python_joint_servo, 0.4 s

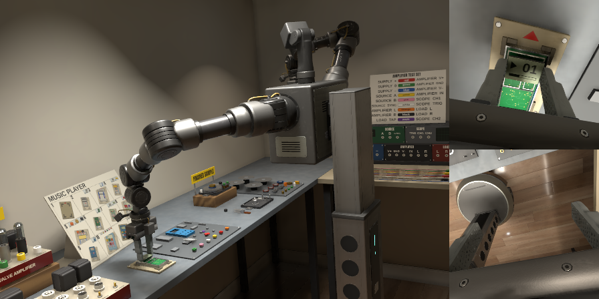R joints 9 135 5 129 -69 43 135, 305 -465 436, 0 0 -100, 0 -100 0, 110. L joints 86 63 -118 88 -58 0 -62, 457 525 34, 0 0 -100, 4 -100 0, 42. Torso joints 792. Base. Camera -642 1603 623, 55 -82 -16, -83 -55 -9
right.servo_j([0.156, 2.354, 0.090, 2.245, -1.200, 0.748, 2.365])
right.gripper.move(0.110)
left.servo_j([1.502, 1.093, -2.065, 1.532, -1.015, -0.009, -1.086])
left.gripper.move(0.042)
torso.move(0.792)
base.move(0.000, 0.000, 0.000)

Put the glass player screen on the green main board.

left.servo_j([1.483, 1.084, -2.066, 1.517, -0.998, -0.010, -1.090])
left.gripper.move(0.040)
